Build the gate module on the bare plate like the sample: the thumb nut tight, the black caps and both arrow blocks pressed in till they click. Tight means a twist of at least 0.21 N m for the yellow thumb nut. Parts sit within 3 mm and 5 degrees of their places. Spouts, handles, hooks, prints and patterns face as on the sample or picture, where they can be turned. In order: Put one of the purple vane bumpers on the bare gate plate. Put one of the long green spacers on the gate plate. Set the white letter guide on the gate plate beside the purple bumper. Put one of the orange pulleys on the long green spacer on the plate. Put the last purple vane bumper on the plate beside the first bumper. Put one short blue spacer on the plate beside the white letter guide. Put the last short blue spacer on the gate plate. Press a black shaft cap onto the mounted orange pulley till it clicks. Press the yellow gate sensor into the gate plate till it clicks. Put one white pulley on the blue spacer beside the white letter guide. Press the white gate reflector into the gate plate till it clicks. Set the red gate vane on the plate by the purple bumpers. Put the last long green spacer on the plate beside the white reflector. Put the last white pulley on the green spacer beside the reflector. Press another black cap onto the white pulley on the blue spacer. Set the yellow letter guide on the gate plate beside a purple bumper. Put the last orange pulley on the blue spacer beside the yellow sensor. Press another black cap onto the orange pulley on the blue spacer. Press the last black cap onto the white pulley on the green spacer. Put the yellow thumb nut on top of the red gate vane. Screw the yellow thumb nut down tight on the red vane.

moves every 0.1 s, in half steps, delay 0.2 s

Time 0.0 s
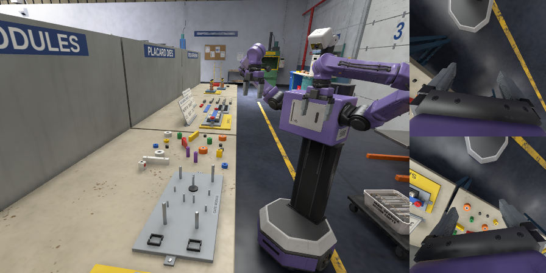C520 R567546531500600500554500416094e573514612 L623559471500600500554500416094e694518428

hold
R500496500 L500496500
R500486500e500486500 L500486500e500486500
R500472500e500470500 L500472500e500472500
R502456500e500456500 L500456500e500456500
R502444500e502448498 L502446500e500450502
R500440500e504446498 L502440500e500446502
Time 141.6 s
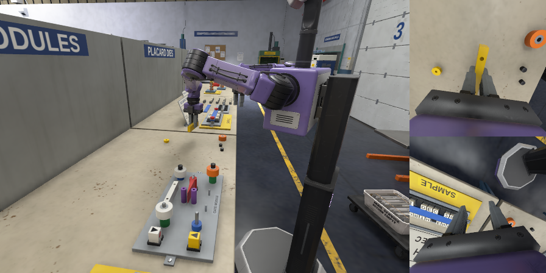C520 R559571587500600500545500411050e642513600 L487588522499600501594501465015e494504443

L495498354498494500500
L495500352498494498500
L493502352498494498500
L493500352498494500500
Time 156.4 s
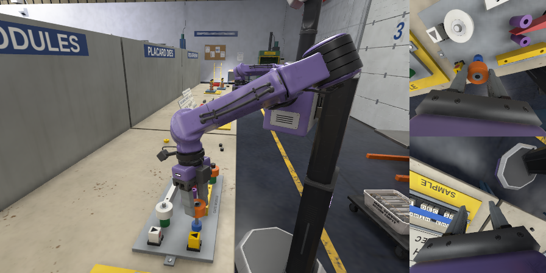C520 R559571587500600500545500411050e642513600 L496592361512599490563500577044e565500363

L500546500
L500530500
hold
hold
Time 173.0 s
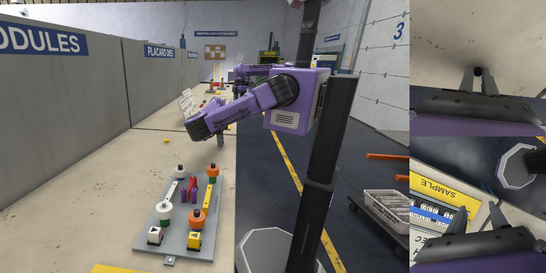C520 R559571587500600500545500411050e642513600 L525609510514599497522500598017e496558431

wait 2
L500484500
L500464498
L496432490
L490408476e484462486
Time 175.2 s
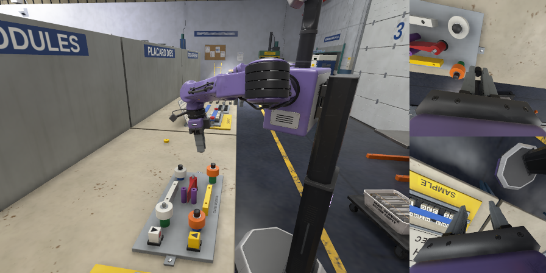C520 R559571587500600500545500411050e642513600 L498583431515599498518499598017e533511366

L449500368e552472494
L449500368e536480498
L449500368498498500500e520486500
L449502368e508490502
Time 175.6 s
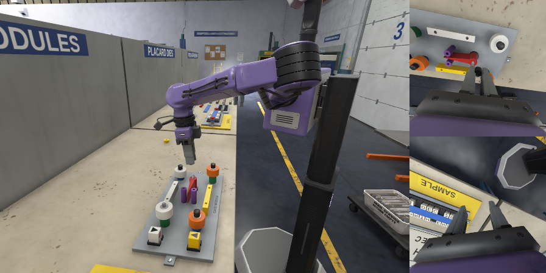C520 R559571587500600500545500411050e642513600 L489583406514599498517499599017e547503364

L449504368e498496502
L451506372e488502502
L455506386e480506502
L463510406
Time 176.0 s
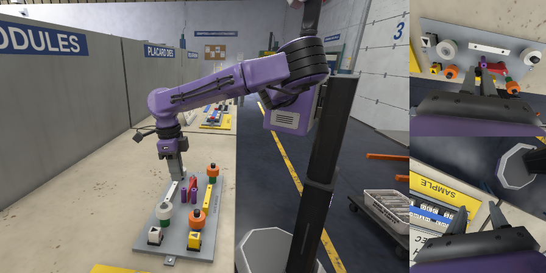C520 R559571587500600500545500411050e642514600 L480583381515599498516499599017e550501364

L474516440
L486520468
L494516490
hold
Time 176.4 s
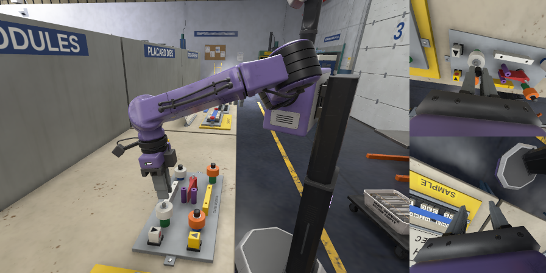C520 R559571587500600500545500411050e642513600 L475585365515599498516500599017e546503364

hold
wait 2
L500504504
L500510504
L500514504
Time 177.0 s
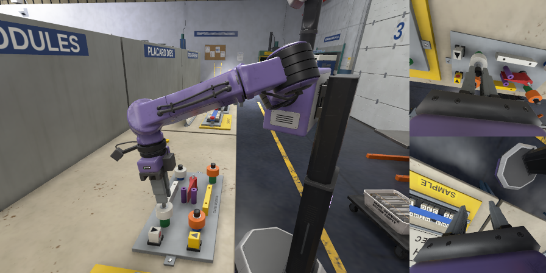C520 R559571587500600500545500411050e642513600 L474587364515599497516500599017e545504364

L500518502
L500520500
L502524500
L500522502
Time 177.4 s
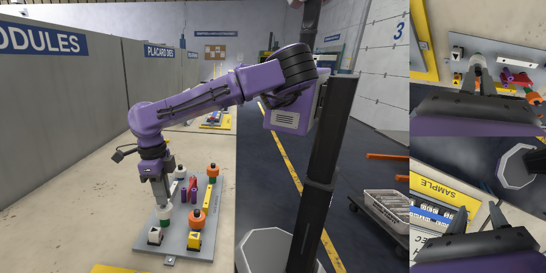C520 R559571587500600500545500411050e642513600 L474589364515599497516500599017e545505364

L502520502
L502522502
L502524502
hold
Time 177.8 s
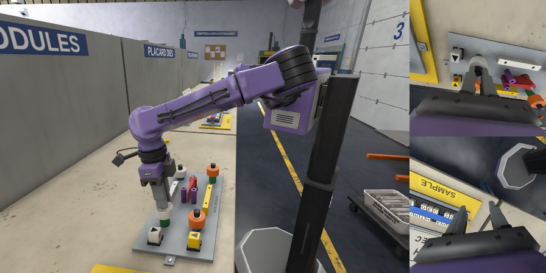C520 R559571587500600500545500411050e642513600 L474591364514599497516501599017e544506364

hold
L502514502
L502506502
L500500502
L500496502
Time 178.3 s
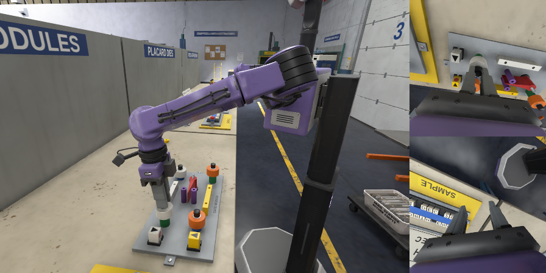C520 R559571587500600500545500411050e642513600 L474591364514599497516501599017e544506364

hold
hold
L500496502500500500515
hold
hold
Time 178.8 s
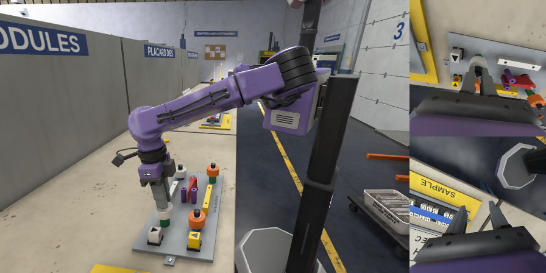C520 R559571587500600500545500411050e642513600 L474591364515599497516500599017e544506363

hold
L500498500
L500484500
L500468510500498500520e504484504
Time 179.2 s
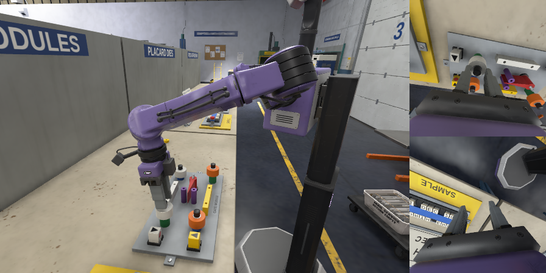C520 R559571587500600500545500411050e642513600 L474590365515599497516500599032e544506364

L496462546
L491470588500494500500
L485480622500488502500
L481490638500482502500
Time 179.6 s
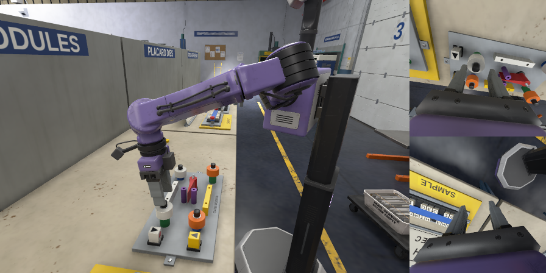C520 R559571587500600500545500411050e642513600 L474587366515599497516500599049e545503364

L481494644502476504500e454522510
L481498646502474504500e444530514
L483498644502472504500e440534518
L483500646502472504500e434544521
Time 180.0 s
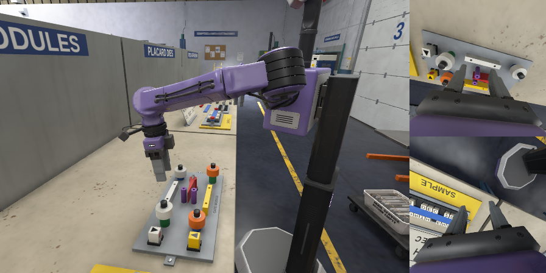C520 R559571587500600500545500411050e642513600 L470583391513599498505501600052e539506365

L481500646500472504500e424550531
L481500646500472504500
L481500646500470504500
L481500644500470506500
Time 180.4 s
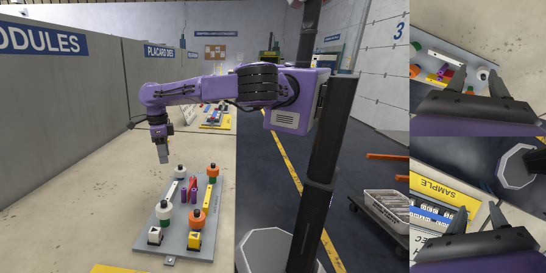C520 R559571587500600500545500411050e642513600 L466583418511599501487501599052e527514369

L481500644500472506500
L483500644500472506500
L481500646500472504500
L481500646500472504500
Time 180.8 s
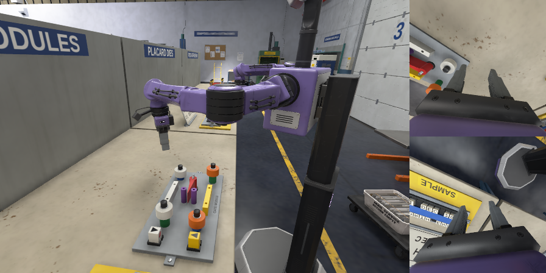C520 R559571587500600500545500411050e642513600 L462583445507600502469501595052e511527379

L481500646498472504500
L483500644498472506500
L483500644498472506500
L481504644498472506500
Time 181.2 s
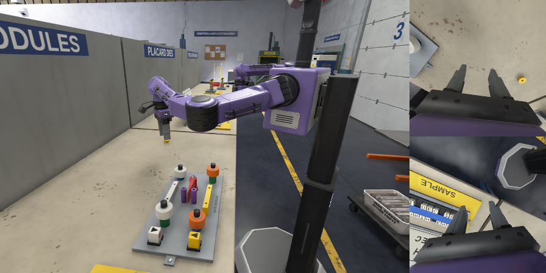C520 R559571587500600500545500411050e642513600 L458583469505600502454501589052e497537400

L481510642498472504500
L481520640498474504500
L483534628500478504500
L485548608500486504500
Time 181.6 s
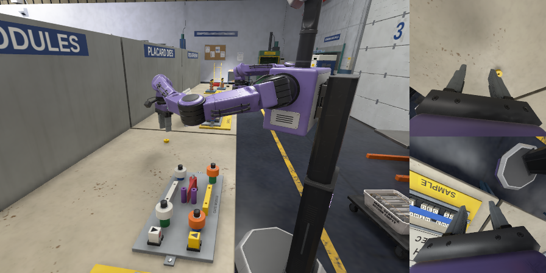C520 R559571587500600500545500411050e642513600 L453584499502600500437501577052e491540425

L489552572500492502500
L494548538
L496534510
L496516500502500502500
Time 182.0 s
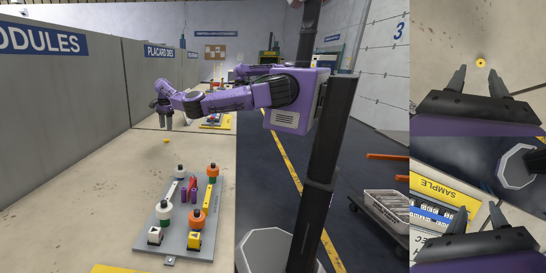C520 R559571587500600500545500411050e642513600 L450591520501600499429501570052e493541449

hold
L498500498
hold
L500504498
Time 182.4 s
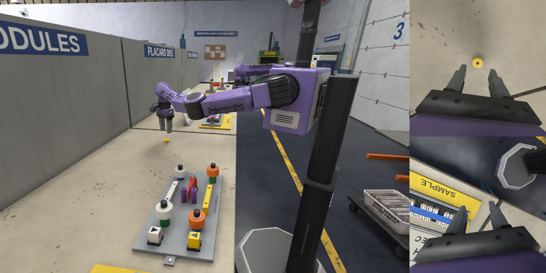C520 R559571587500600500545500411050e642513600 L450595522500600500428500570052e494543451

L500518498
L500538498500498500500
L500560500
L500572500500498500500
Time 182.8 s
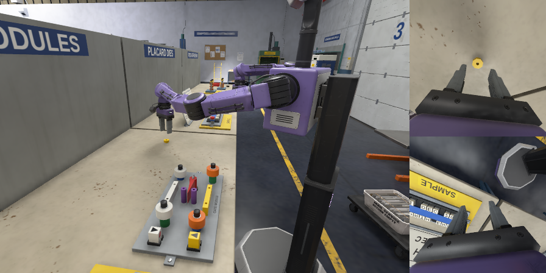C520 R559571587500600500545500411050e642513600 L450596521500600500428500570052e494543450

L500560500500498500500
L500540500
L500518500
hold
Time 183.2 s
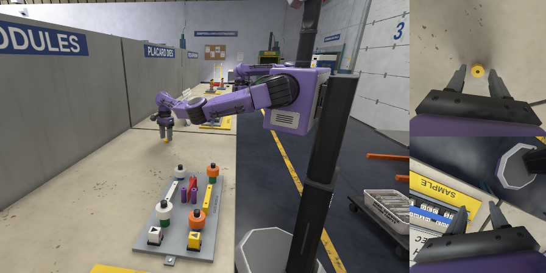C520 R559571587500600500545500411050e642513600 L450608521500600499427501569052e496548452

hold
L500500500500500500460
L500500500500500500460
L500500500500500500463
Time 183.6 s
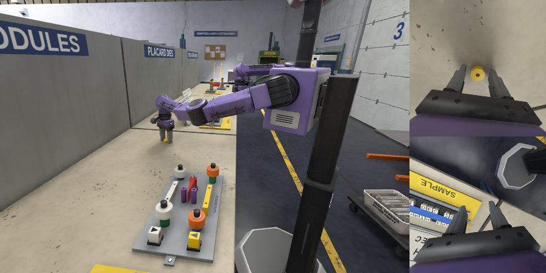C520 R559571587500600500545500411050e642513600 L450610521500600500427500568052e496549452

hold
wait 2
L500482498
L502460496
L506428484500496500500e484482470
